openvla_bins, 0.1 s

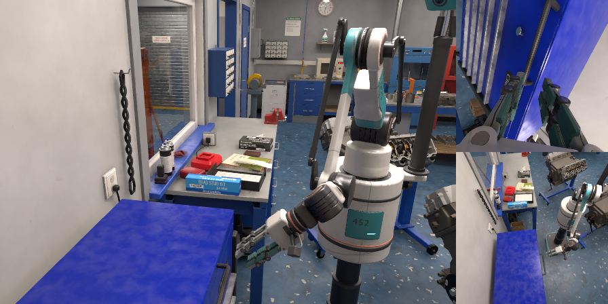R 55 278 950, -71 60 36, -69 -70 -20, 35. Camera 1775, 1 -94 -34

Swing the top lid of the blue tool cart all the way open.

124 133 131 125 131 130 73
